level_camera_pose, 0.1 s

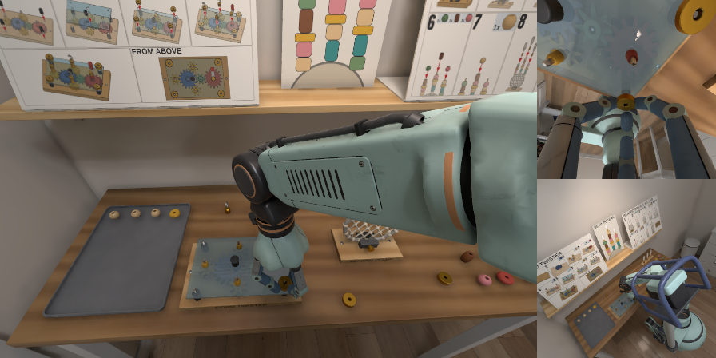R 38 450 194, 16 96 -22, 99 -15 7, 20, tips 0 -22 146, 18 10 146, -9 6 142. Base. Head -3 42. Camera 518, 0 67 74, 100 0 0
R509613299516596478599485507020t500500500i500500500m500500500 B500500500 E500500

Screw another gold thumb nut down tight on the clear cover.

R509614299516596478599485507004t500508497i494489495m501499499
